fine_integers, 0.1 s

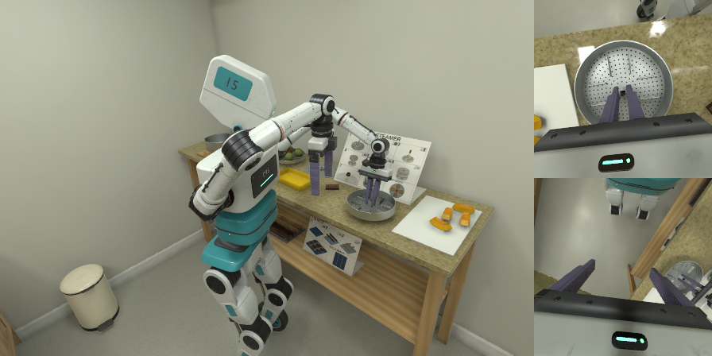R 373 -20 317, 0 0 -100, 0 100 0, 128. L 482 338 49, -6 -19 -98, -95 31 0, 17. Base. Camera 651 -878 800, -44 78 -45, 89 45 -9
37291,-1955,31740,-1,-31407,2,12800,48245,33760,4942,17455,-24109,1738,1693,0,0,0

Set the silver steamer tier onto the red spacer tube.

37199,-2014,31776,1,-31418,-7,12800,46829,34185,10243,17021,-24395,1695,37,-1,-2,-1
